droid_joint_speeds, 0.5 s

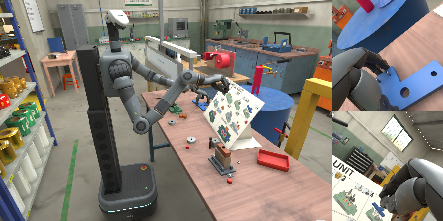R joints 11 22 2 126 -4 -63 24, 609 -338 1117, 63 -13 -77, 75 -16 64, 0, tips 16 41 123, 24 52 125, 6 50 124, -13 41 61. L joints 38 32 -53 86 15 -68 66, 660 119 836, 2 1 -100, -99 -14 -2, 79, tips 16 0 123, 28 -95 125, 6 -96 125, -13 -41 58. Torso joints 674. Base. Camera 147 -1239 1485, 14 89 -44, 98 -17 -3

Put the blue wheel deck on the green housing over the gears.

[0.00, 0.00, 0.00, 0.00, 0.00, -0.01, 0.00, 1.00, 0.000, 0.000, 0.000, 0.000, 0.000, 0.000, 0.000, 0.000, 0.000, 0.000, 0.000, 0.000, 0.04, 0.08, 0.03, 0.17, 0.08, -0.14, -0.01, 0.33, 0.000, 0.000, 0.000, 0.000, 0.000, 0.000, 0.000, 0.000, 0.000, 0.000, 0.000, 0.000, -0.002, 0.000, 0.000, 0.000]
